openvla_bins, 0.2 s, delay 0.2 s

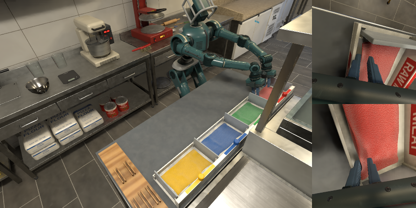R 731 -70 1266, 30 86 42, 57 19 -80, 16. L 858 -145 1340, 28 87 41, 57 20 -80, 16. Base. Camera 876, -9 -75 -65

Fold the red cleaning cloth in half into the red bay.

124 119 122 128 128 128 38 125 118 122 128 128 128 38 128 128 128
